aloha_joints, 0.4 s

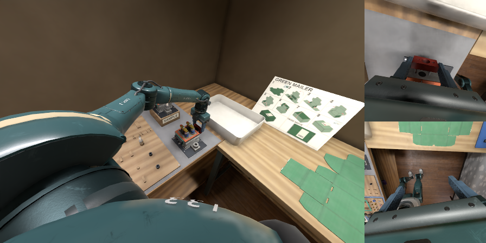R joints -13 131 40 98 -46 101 -147, 367 -310 493, 0 0 -100, 0 -100 0, 110. L joints 78 35 -99 56 -89 71 7, 578 302 57, 0 0 -100, -26 -97 0, 62. Torso joints 479. Base. Head 38 42. Camera 95 52 583, 58 46 -67, 62 -79 0
[1.354, 0.611, -1.730, 0.984, -1.562, 1.240, 0.126, 0.56, -0.230, 2.288, 0.695, 1.717, -0.810, 1.770, -2.573, 1.00, 0.479, 0.000, 0.000, 0.000, 0.664, 0.734]

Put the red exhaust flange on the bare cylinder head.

[1.354, 0.626, -1.731, 1.008, -1.565, 1.239, 0.137, 0.49, -0.230, 2.288, 0.695, 1.716, -0.810, 1.770, -2.574, 1.00, 0.478, 0.000, 0.000, 0.000, 0.662, 0.733]
